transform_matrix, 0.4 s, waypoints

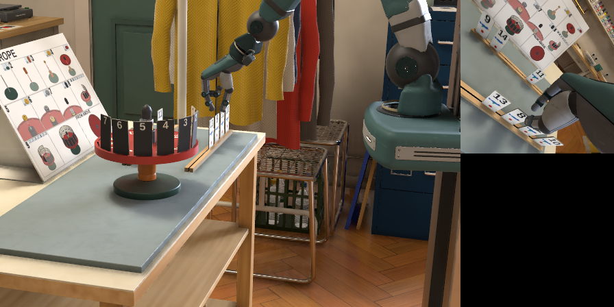R 500 -176 111, -3 -9 -100, 96 -27 0, 4, tips 15 33 124, 16 61 126, 7 44 74. Camera 363 1689 541, 5 -96 -28, -100 -6 2
matrix: 0.264 0.964 -0.030 0.500 0.960 -0.265 -0.095 -0.176 -0.099 -0.004 -0.995 0.111; gripper: 0.004; thumb: 0.015 0.033 0.124; index: 0.016 0.061 0.126; middle: 0.007 0.044 0.074

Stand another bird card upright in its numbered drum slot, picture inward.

matrix: 0.261 0.965 -0.030 0.500 0.960 -0.263 -0.093 -0.178 -0.097 -0.004 -0.995 0.082; gripper: 0.000; thumb: 0.015 0.038 0.124; index: 0.017 0.055 0.126; middle: 0.006 0.044 0.074
